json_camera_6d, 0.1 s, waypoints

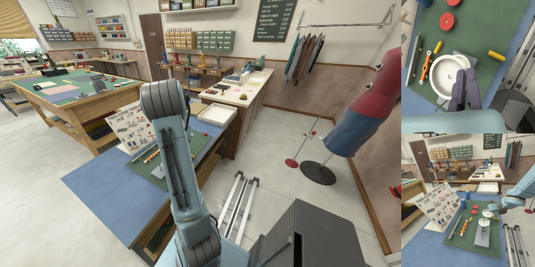R -113 75 823, -16 30 94, 98 13 13, 5. Base. Head -59 36. Camera 692, 0 -81 -59
{"arm": {"position": [-0.113, 0.075, 0.823], "rotation": [0.081, -0.947, 0.312, 0.984, 0.126, 0.127], "gripper": 0.005}, "base": [0.000, 0.000, 0.000], "head": [-1.036, 0.632]}

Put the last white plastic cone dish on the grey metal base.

{"arm": {"position": [-0.183, 0.124, 0.772], "rotation": [-0.002, -0.948, 0.320, 0.976, 0.068, 0.206], "gripper": 0.000}, "base": [0.000, 0.000, 0.000], "head": [-1.036, 0.632]}
